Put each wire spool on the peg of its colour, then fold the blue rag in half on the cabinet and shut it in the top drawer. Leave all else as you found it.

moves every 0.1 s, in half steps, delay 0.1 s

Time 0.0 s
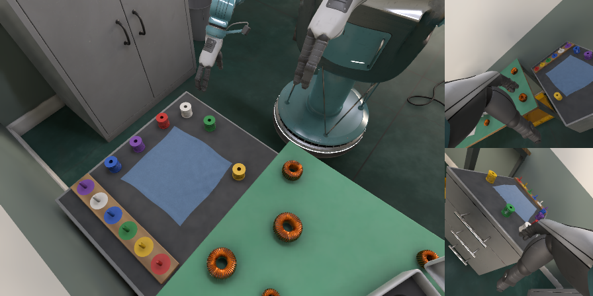C559 R489673424500600500447500415096t515488623i521606624m504606625e513648512 L543593353500600500553500585096t515512623i521394624m504394625e622562347

hold
R492494494500494500500t500506501i500494501m500494500
R480484486500486500500t500511501i500489501m500488500
R468474477500476500500t500511501i500488501m500488500
R459466469500470500500t500512500i500488500m500488500
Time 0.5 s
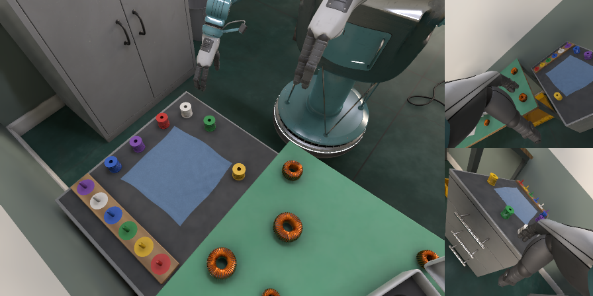C559 R486671422500600500453500412086t515496624i521597626m504598625e510647511 L543593353500600500553500585096t515512623i521394624m504394625e622562347

R452462464500466500500t500512500i500489500m500488500
R452460464500466500500t500512500i500489500m500488500
R453460466500466500500t500505500i500498500m500499500
R453460466498466500500t501518498i500490499m500495499
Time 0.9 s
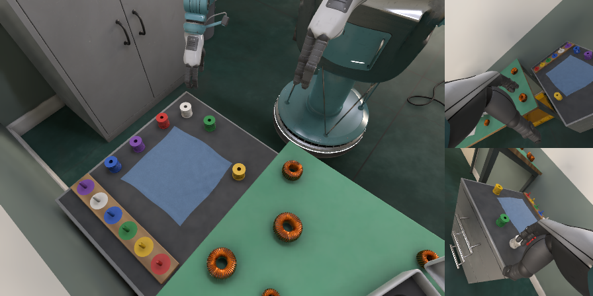C559 R477663415500600501476501403058t515510624i521583626m504583625e497638506 L543593353500600500553500585096t515512623i521394624m504394625e622562347

R452462464498466500500t500503500i500496500m500496500
R452462464500466500500t500507500i500494500m500495500e456456453
R452462464500466500500t499495500i500501500e462472443
R453462466498466500500t500497500e469490433
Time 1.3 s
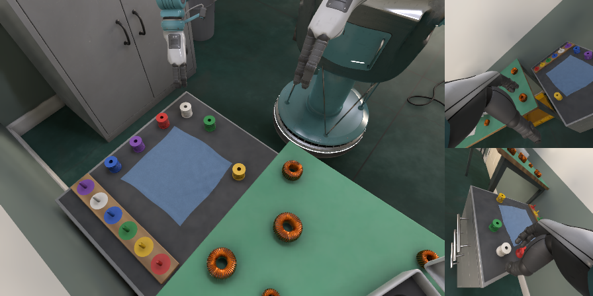C559 R467654407500600501501501400046t515518624i521577625m504580625e486627498 L543592353500600500553500585096t515512623i521394624m504394625e622562347

R460466471498472500500i500502500
R472474478498478500500
R485484487500488500500
R492494494500496500500
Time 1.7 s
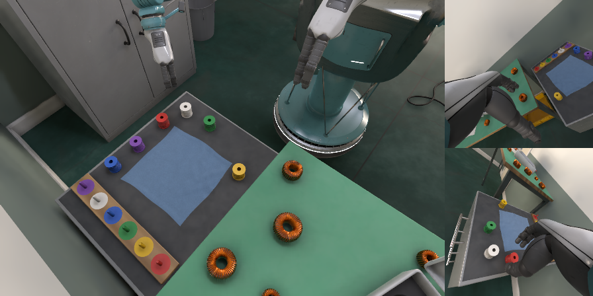C559 R459648402500600500520500402050t515515624i521579625m504580625e481626485 L543592353500600500553500585096t515512623i521394624m504394625e622562347

R498498499
hold
hold
R500492500 L500492502e493508498
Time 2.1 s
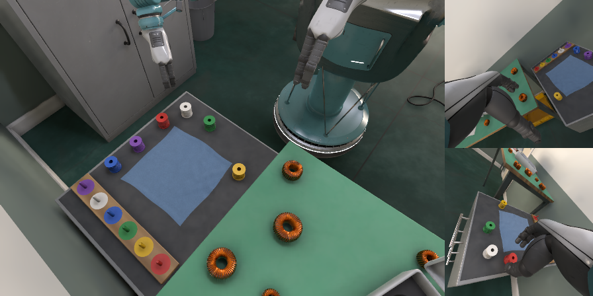C559 R459648402500600500521500402050t515515624i521579625m504580625e481626483 L543593353500600500553500585096t515512623i521394624m504394625e622562347

R500476502499500502500e504482499 L503476503498500500500e485516496
R502458501e507468496 L503458505e480514501
R502448501e509460494 L503450503e479508507
R500450500e508458490 L500450500e479504513
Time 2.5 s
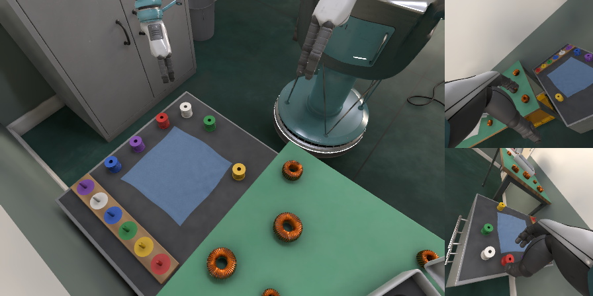C559 R459641402499600499521499402050t515515624i521579625m504580625e482622483 L544586354500600499553501585096t515512623i521394624m504394625e619564346

R500460498e508462490 L497460497e481504515
R500472498e510468491 L497474497e481510515
R500490498502500500500 L497492497502500500500e480524509
Le486524503
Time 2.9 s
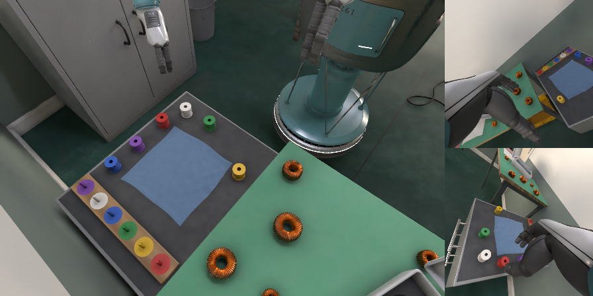C559 R459633402499600499521499402050t515515624i521579625m504580625e484614481 L543578354500600500553500585096t515512623i521394624m504394625e615565349

hold
R498496500 L500496500
hold
hold
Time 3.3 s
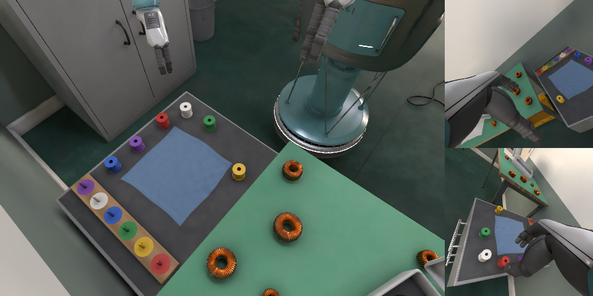C559 R459634402500600500521500402050t515515624i521579625m504580625e484614480 L543578353500600500553500585096t515512623i521394624m504394625e613569350

B506499503
B518498508
B532497515
B544496521
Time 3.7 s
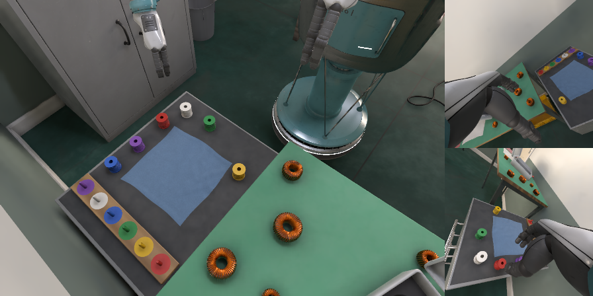C559 R457634396499600500523500403050t515515624i521579625m504579625e482614477 L542578349500600500551500586096t515512623i521394624m504394625e613568347

B553495525
B558494527
B561494528
B561495528
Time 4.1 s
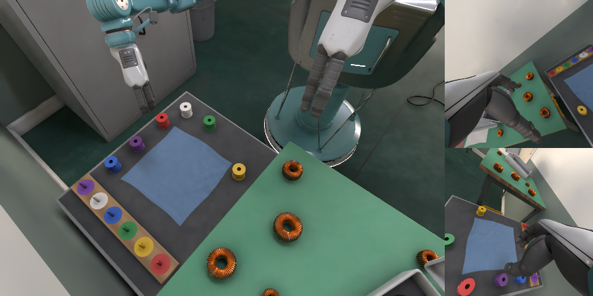C559 R449634364500600500530500405050t515515624i521579625m504579625e469614449 L538579323500600500544500590096t515512623i521394624m504394625e609568329

B557495527
B549496524
B539496519
B527497513
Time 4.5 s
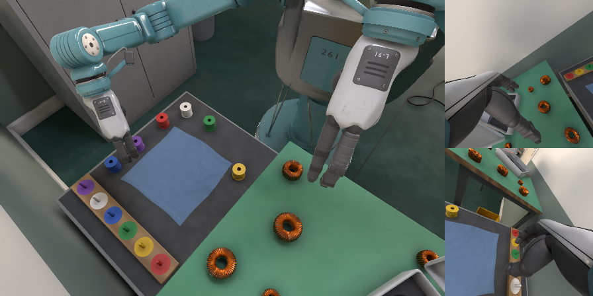C559 R444634331500600500537500407050t515515624i521579625m504579625e456614416 L535579297500600501537500593096t515512623i521394624m504394625e605568308

B513499506
hold
hold
hold
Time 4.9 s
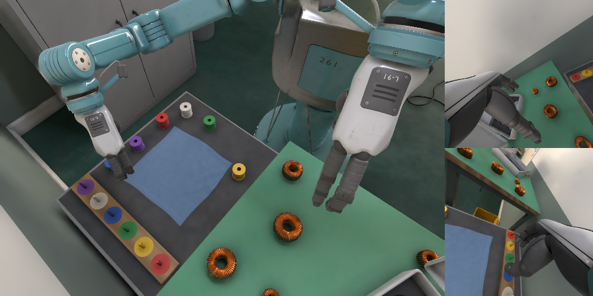C559 R443634324500600500539500408050t515515624i521579625m504579625e453614406 L535578292500600500536500593096t515512623i521394624m504394625e605568302

hold
hold
hold
R507508519500498500500
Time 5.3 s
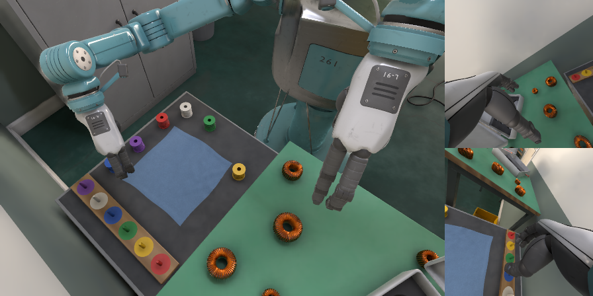C559 R443634324500600500539500408050t515515624i521579625m504579625e453614406 L535578292500600500536500593096t515512623i521394624m504394625e605568302

R514520540500496500500
R522530567500492500500
R528536582500490500500e507498597
R532538591500490500500e519510596
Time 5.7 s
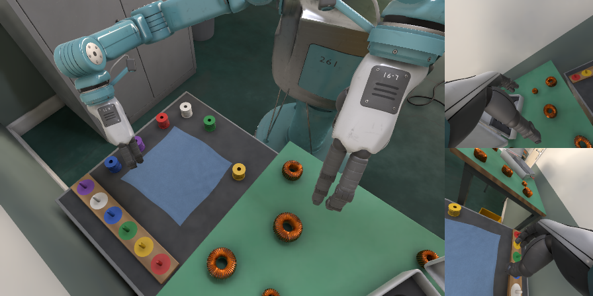C559 R447639334499600500543500410050t515515624i521579625m504579625e453614416 L535579292500600500536500593096t515512623i521394624m504394625e605568302

R532540591501490498500e531528587
R533544595501488498500e544544578
R534546597502488500500
R534544599502490500500
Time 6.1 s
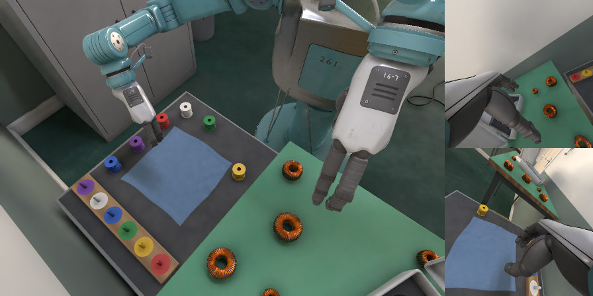C559 R454647353499600499550499413050t515515624i521579625m504579625e459619435 L535579292500600500536500593096t515512623i521394624m504394625e605568302

R532544599502490500500
R532546599504490499500
R534546599504488499500
R534546597501488498500
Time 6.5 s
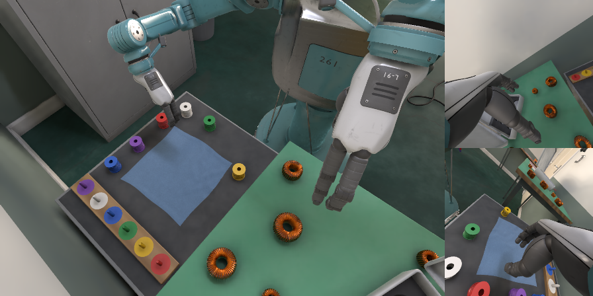C559 R460656374499600499556500417050t515515624i521579625m504579625e474629450 L535578292500600500536500593096t515512623i521394624m504394625e605568302

R533546595501490498500
R530546581502492500500
R523546560502492500500
R513542536
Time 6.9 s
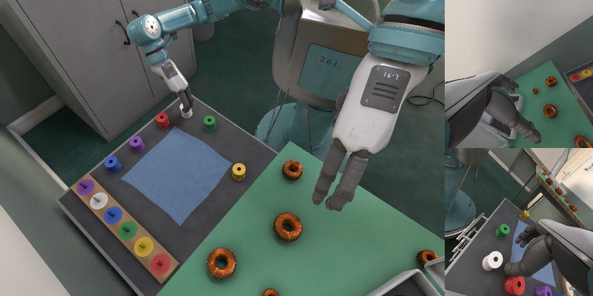C559 R467665392499600499562500421050t515515624i521579625m504579625e491633462 L535578292500600500536500593096t515512623i521394624m504394625e605568302

R506536515
R501522504
hold
hold
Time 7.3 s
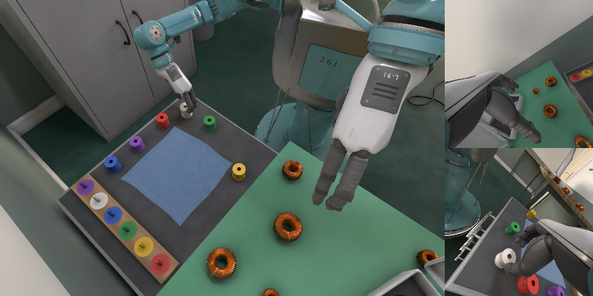C559 R468671396500600500563500422050t515515624i521579625m504579625e496634464 L535579292500600500536500593096t515512623i521394624m504394625e605568302

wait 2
R500508500
R500518500500498500500t500503500i500497500m500497500
R500524500t500505500i500495500m500495500
R500526500t500505500i500495500m500495500
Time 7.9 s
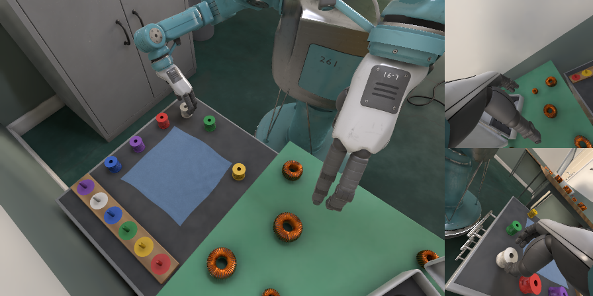C559 R468674396500600500563500423047t515516624i521578625m504578625e496634464 L535578292500600500536500593096t515512623i521394624m504394625e605568302

R500524500t500504500i500495500m500495500
R500520500t500504500i500495500m500495500
R500514500t500499500i500495500m500495500
R500510500i500495500m500495500
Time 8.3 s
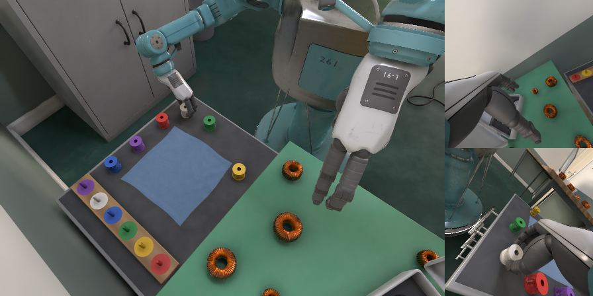C559 R468678396500600500563500423036t516520624i521571625m504571625e497635463 L535578292500600500536500593096t515512623i521394624m504394625e605568302

R500506500i500495500m500495500
R500504500i500501500m500495500
Ri500502500m500495500
R498502500t500505499i500496499m500499499
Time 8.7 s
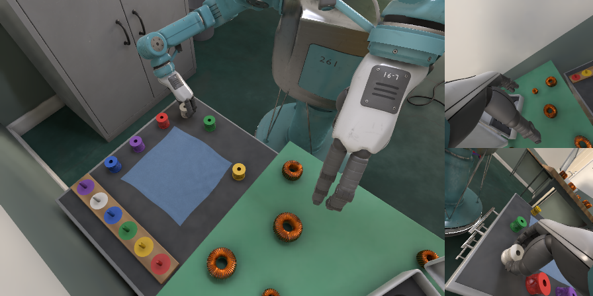C559 R468680396500600500563500423034t515518624i521568626m504566625e498636463 L535578292500600500536500593096t515512623i521394624m504394625e605568302

Rt500513498i500490498m500498499
Rt501520496i500486497m500496498
Rt501520496i499488497m500494498
Rt501514498i499491498m500495499
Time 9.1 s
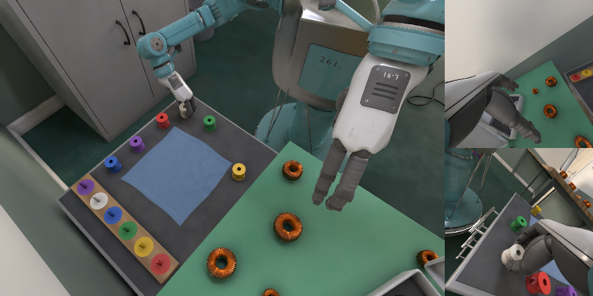C559 R468680396500600500563500423030t515521624i522565625m504566625e497636463 L535578292500600500536500593096t515512623i521394624m504394625e605568302

R500496500
R500480500
R500458500
R497434497500502500500
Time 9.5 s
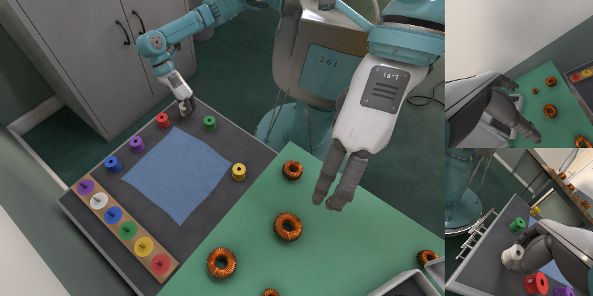C559 R468677396500600500563500423030t515520624i521566626m504566625e497635463 L535579292500600500536500593096t515512623i521394624m504394625e605568302

R491422488500504500500t501515497m500495498
R472438461500512500500t501517496i499489496m500494497
R453462435500520500500t502519496i499488496m501493497
R441482420500526500500t502520495i500487496
